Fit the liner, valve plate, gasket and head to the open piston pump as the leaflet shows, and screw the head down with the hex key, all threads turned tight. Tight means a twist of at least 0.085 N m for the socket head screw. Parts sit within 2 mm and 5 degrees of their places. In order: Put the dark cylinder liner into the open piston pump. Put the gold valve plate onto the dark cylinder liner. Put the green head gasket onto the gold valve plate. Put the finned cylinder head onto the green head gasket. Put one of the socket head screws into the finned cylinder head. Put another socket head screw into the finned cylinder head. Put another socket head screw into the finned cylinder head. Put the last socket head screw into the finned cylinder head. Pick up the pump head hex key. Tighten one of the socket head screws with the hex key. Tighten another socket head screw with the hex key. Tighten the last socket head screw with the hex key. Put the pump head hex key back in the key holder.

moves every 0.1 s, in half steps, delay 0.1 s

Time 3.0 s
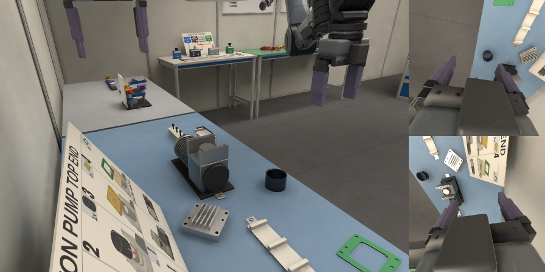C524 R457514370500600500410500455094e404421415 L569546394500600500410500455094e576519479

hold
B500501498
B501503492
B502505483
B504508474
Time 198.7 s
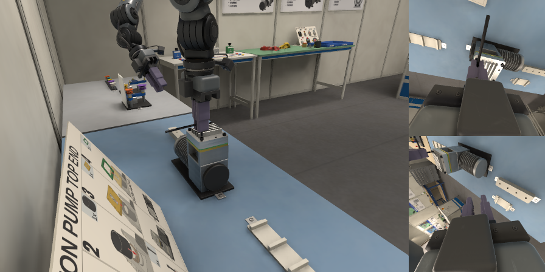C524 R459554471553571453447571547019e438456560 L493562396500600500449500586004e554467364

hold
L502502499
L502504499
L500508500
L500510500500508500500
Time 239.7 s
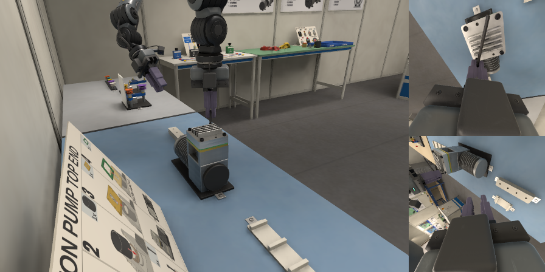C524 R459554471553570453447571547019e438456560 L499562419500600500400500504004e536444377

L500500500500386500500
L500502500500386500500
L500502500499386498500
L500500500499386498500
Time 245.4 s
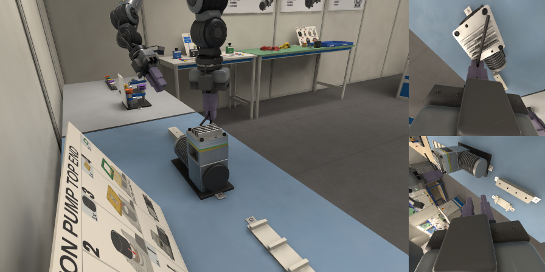C524 R459554471553570453447571547019e438455560 L499563419500600500404500527004e535443378

L500500500500388500500
L500500500500386500500
L500500500499386498500
L500500500499386498500
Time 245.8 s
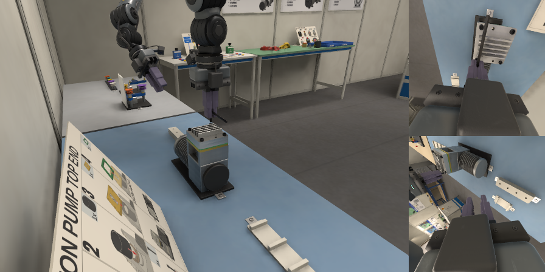C524 R459554471553571453447571547019e438455560 L499562419500600501408500461004e539450374

L500502500500386500500
L500502500498386501500
L502500499497386500500e508518494
L500500500499386498500
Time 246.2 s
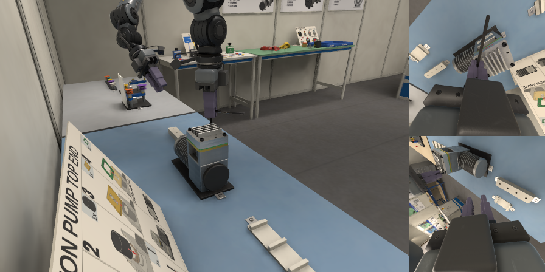C524 R459554471553570453447571547019e438455560 L499562419500600500481500402004e543459371

L499500498500386500500
L500500500500386500500e509518496
L500500500500386500500e502500499
L498500501500386500500e500500500
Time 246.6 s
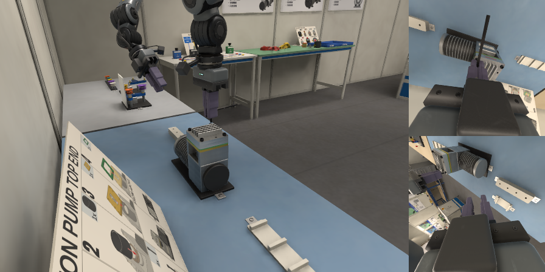C524 R459554471553571453447571547019e438456560 L500562419500600500563500423004e545463370

L500500500499386498500e500500500
L502500499499386498500e502502499
L500500500500386500500e500500500
L501502502500386500500e502502499
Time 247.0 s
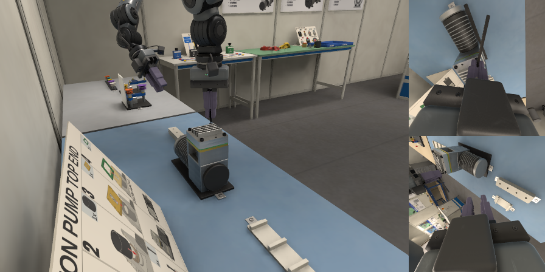C524 R459554471553571453447571547019e438456560 L499562419500600500600500499004e545463370

L500500500500386500500e498498501
L500500500500384500500e502500499
L500500500500386500500e500500500
L500500500500386500500e498498501
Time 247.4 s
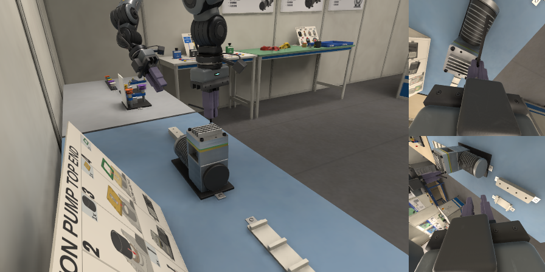C524 R459554471553571453447571547019e438456560 L499562419500600500565500576004e545463370

L500500500500386500500e498500501
L500500500500394500500
L501500502502434499500
L500500500
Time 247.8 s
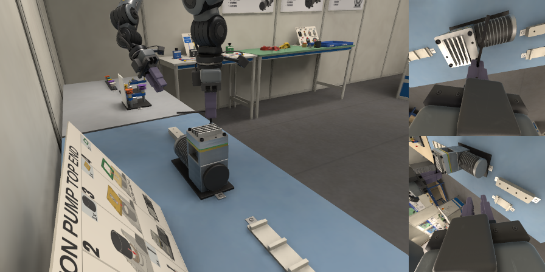C524 R459554471553571453447571547019e438456560 L499562419500600500486500599004e545465370

L499500498500496500500
L500500500
hold
hold
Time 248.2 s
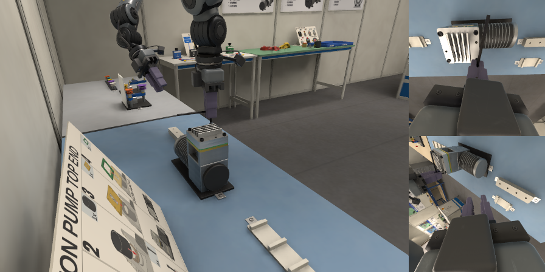C524 R459554471553571453447571547019e438456560 L499562419500600500476500597004e546466370

L500502500
L500504500
L500510500
L500512500
L500508500
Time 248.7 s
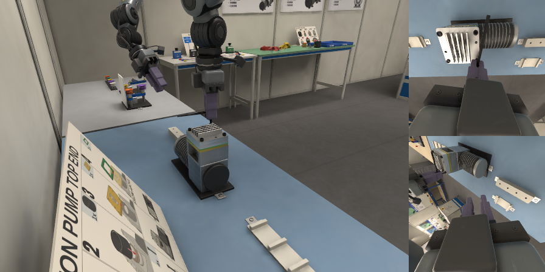C524 R459554471553571453447571547019e438456560 L499564419500600500476500597004e546467370

hold
hold
L500502500498548501500e491484504
L500500500498594501500
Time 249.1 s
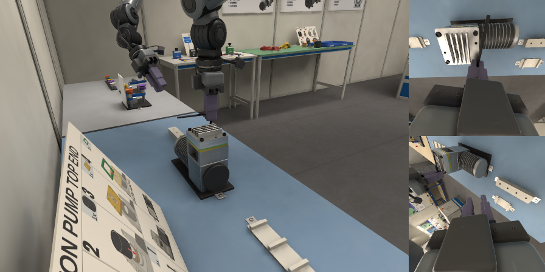C524 R459554471553571453447571547019e438456560 L499564419500600500481500598004e546467370

L500500500500608500500e483466507
L500500500500610500500
L500500500500610500500
L500500500500610500500e484462509
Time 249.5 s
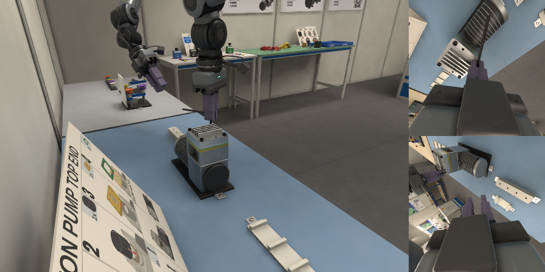C524 R459554471553570453447571547019e438456560 L499564419500600500559500580004e543460371

L500500500500610500500
L500500500500608500500
Re499500498 L500500500498610501500e481464518
L500500500500610500500
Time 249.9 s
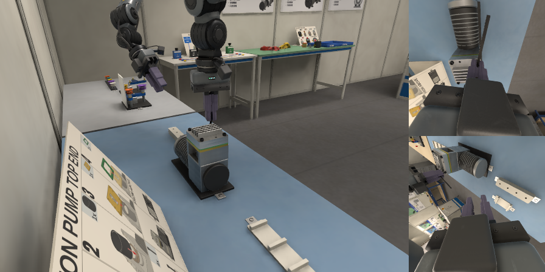C524 R459554471553571453447571547019e438456560 L499564419500600500599500510004e539453374

L500500500500610500500
L500500500500608500500e491482509
L500500500498610501500e496498505
L500500500500610500500e498496501
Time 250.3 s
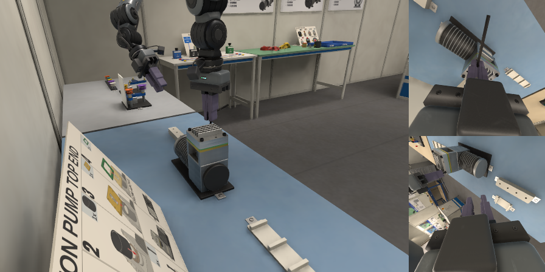C524 R459554471553571453447571547019e438456560 L499564419500600500574500433004e536446377

Re500500500 L500500500500610500500e500500500
L500500500500610500500e502504496
L500500500500610500500e500502500
L500500500500608500500e500500500
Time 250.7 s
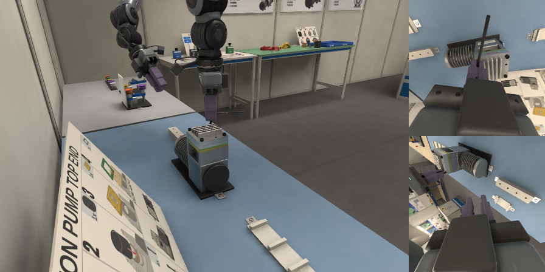C524 R459554471553571453447571547019e438456560 L499564419500600500499500400004e536446377

L500500500500608500500e498496501
L500500500500610500500e500500500
L500502500500610500500e500502500
L500502500502602499500e498496501
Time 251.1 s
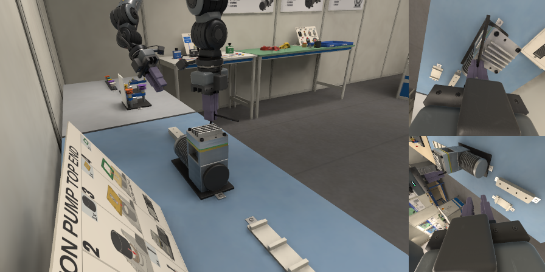C524 R459555471553571453447571547019e438455560 L499564419500600500425500434004e536446377

L500502500500564500500
L500502500500524500500
hold
hold
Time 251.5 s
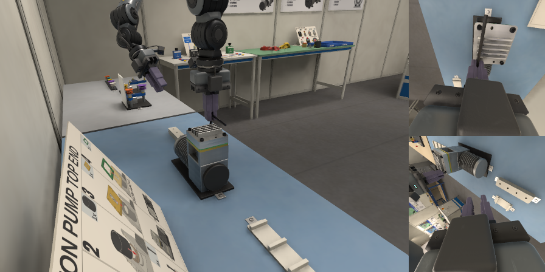C524 R459554471553570453447571547019e438455560 L499564419500600500406500466004e536445378

L500502500500496500500
L500502500500490500500
L500502500502482499500
L500500500500476500500
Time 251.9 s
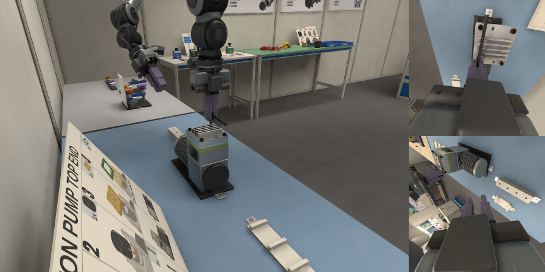C524 R459554471553571453447571547019e438455560 L499564419500600500407500464004e536445378

L500494500500480500500
L500486500500486500500
L500476500501482502500
L501470502504474502500
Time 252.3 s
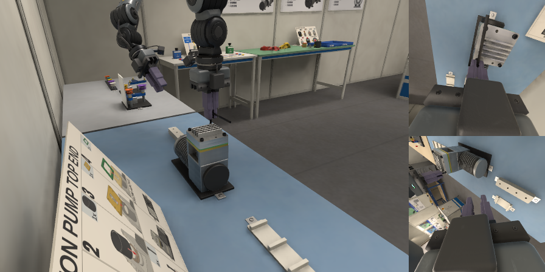C524 R459554471553571453447571547019e438455560 L499562419500600500414500449004e537446377

L502472503505456504500
L502476503508438504500
L505482504511428505500
L508484504514422505500
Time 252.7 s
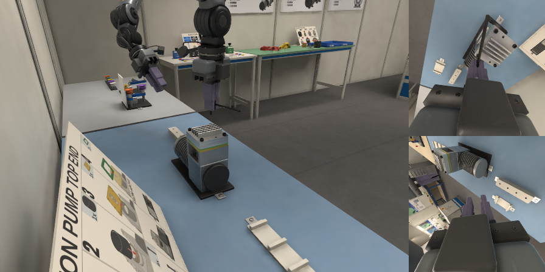C524 R459554471553570453447571547019e438455560 L500556420496600504439501421004e541445371

L509486506512420503500
L509488506514422502500
L510488507517422503500
L512488506519420499500
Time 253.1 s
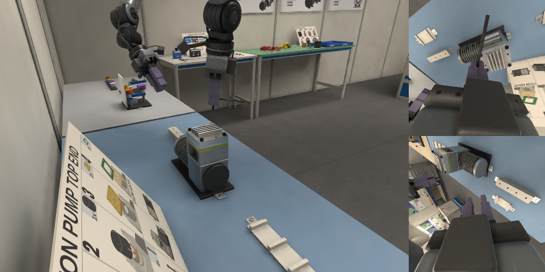C524 R459554471553571453447571547019e438455560 L502553421488599510495510401004e550450364

L512490506520422498500e540524476
L513490508520422498500e539524479
L515490507522422496500e544524478
L515492507524424495500e545524480
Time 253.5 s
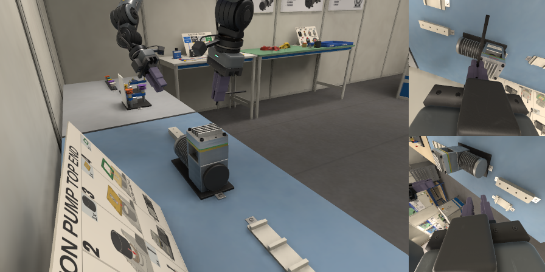C524 R459554471553571453447571547019e438456560 L505551423482597516552524418004e559456358

L513492508525424494500
L513492508527424493500
L515492507527424490500
L516492508529426489500
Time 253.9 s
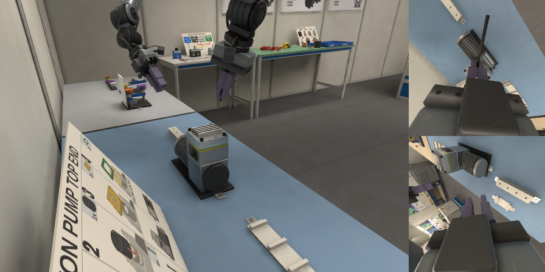C524 R459554471553571453447571547019e438455560 L508549424475594523588532466004e570462354

L515494507532426489500e549524489
R502500499500500500505 L515494507532426489500e549524492
R510494490 L516494508532428487500e547524493
R520488480 L514494509534430485500e548524495
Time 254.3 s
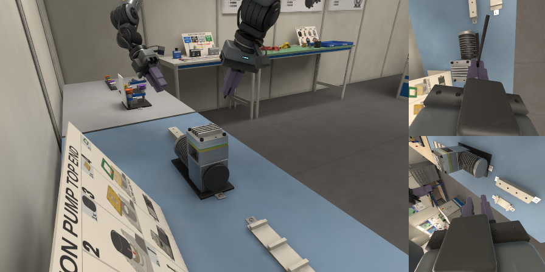C524 R459554470553571453447571547019e438456560 L511547426468590528593525526004e580468352

R539478465 L514494509536430484500e549524497
R553470454 L515494507537430483500e550522498
R564466444 L516494508539430482500e552522500
R569464438 L514494509539432482500e553522501
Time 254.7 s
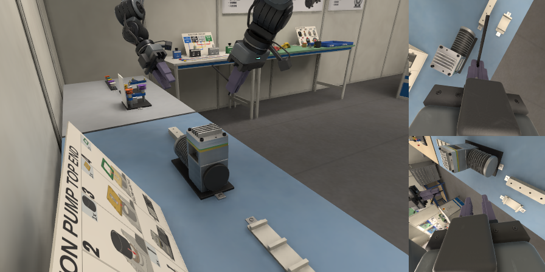C524 R469549462553571453447571547024e437456558 L514546428462586534567500575004e591473351

R570462437 L514494509540434481500e552522504
R570464437 L513496508542434480500e552518504
R572468436 L516496508544436478500e552516507
R572470436 L515496511544436478500e550516508
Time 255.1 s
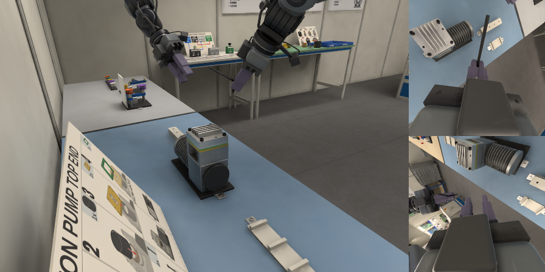C524 R484541448553571453447571547024e433460549 L518545430456581539520466592004e602477352

R572474436 L515500511545438477500
R572478436 L514500512547440476500
R570486440 L510502510544442476500
R562496446 L505504511541448478500
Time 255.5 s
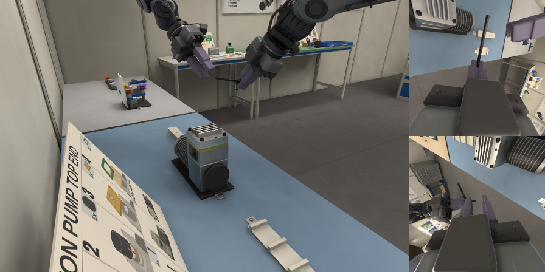C524 R498536436553571453447571547024e428467532 L520545432451575544476440576004e612481355

R545504460 L501504509533462484500
R529506475 L499504506522476489500
R512504489 L500502503511488495500
L498500501
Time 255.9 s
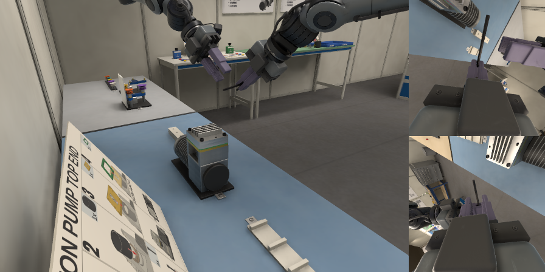C524 R509537426553571453447571547024e428473518 L521546434447571547447430547004e618484357

R500500500
hold
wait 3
R503506498
R507510493
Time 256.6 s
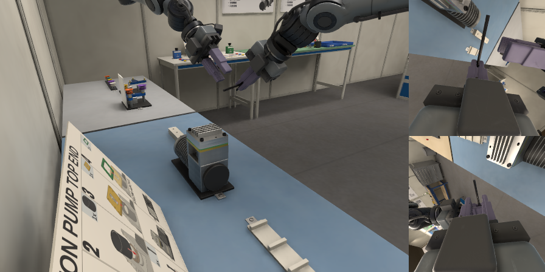C524 R509537426553571453447571547024e428474518 L521546434447571546447429547004e618484357

R513516488
R517522486501498502500
R518524484
R515522487500500500500
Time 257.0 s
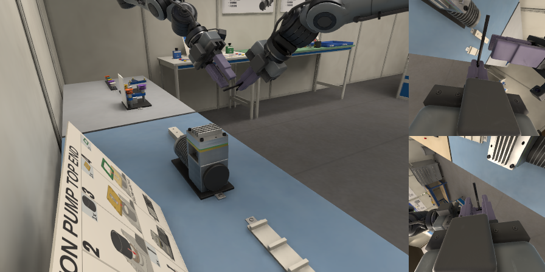C524 R512541423553571454446570547024e429477513 L521546434447571546447429547004e618484357

R510516490
R507508493
R502504496
R500502500
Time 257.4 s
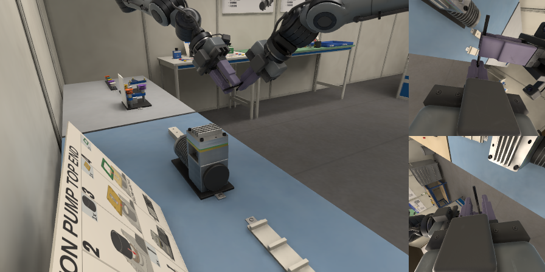C524 R515544421553571454447570547024e430480510 L521546434447571546447429547004e618484357

hold
R500500500500500500475
hold
hold
hold
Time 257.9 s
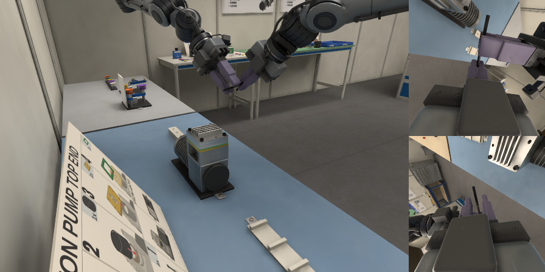C524 R515544421553571454447570547022e430480510 L521546434447571546447429547004e618484357

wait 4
L500500500500500500518
hold
hold
hold
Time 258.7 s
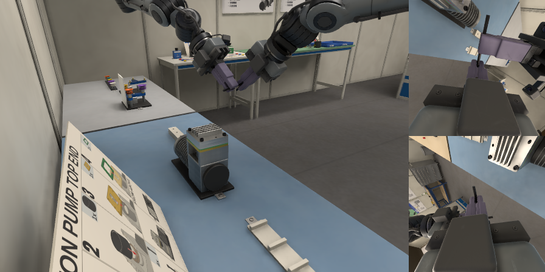C524 R515544421553571454447570547004e430480510 L521546434447571546447429547004e618484357

hold
hold
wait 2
R498508514499496506500 L505494496
R493520532499490513500 L511488492
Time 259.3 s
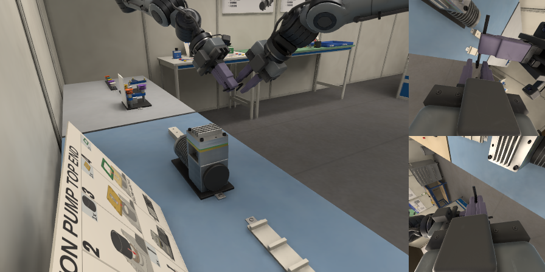C524 R515544421553571454447570547004e430480510 L521546434447571546447429547022e618484357

R490536554499482523500 L518478484499500498500
R484548573499474530500 L526470474498500497500
R480556586499470533500e498492528 L540468459493500490500e529448486
R481560590500468534500 L552472445487500485500e532438487
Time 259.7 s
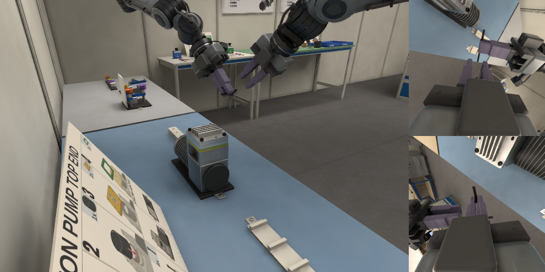C524 R512551433547579460430561538004e430479515 L525541430448572546446430547022e623479356

R479562591501466536500 L559484428482502481500
R481564593503462535500 L566496418480502475500
R481564593506462533500 L569506411479500474500
R479564591508462531500 L568514407476500473500
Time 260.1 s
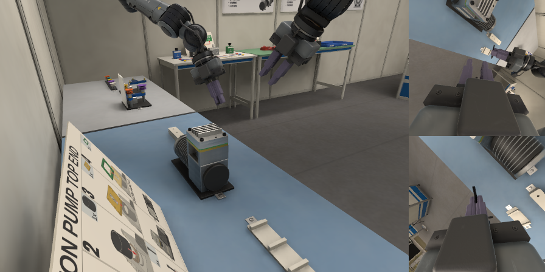C524 R508565453534589471410540516004e430479521 L538537416459584536437445555022e630467354

R478564590508462531500 L568524407476500473500
R478566590509462530500e507514510 L567530408477500472500
R481568587511460526500 L565536409477500472500
R480570581511460526500 L562542411476500473500
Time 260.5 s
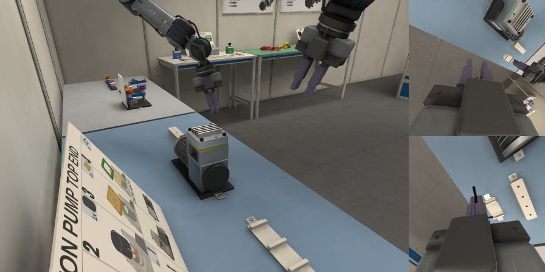C524 R503579473519597484402517490004e432482526 L553542396476595521429468563022e636461356

R483570576513462525500 L557552422477500475500e489500495
R485568565512464521500 L549556435480500475500
R489554543511472515500 L532546452484500482500
R491536526507484510500 L519534474489500488500
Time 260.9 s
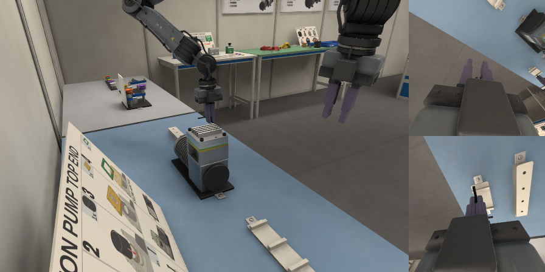C524 R500593488505600495406503465004e435488525 L564551380493599507425490566022e635461355

R498518511504492505500 L509518489
R501504504e499500488
Re499498491
hold
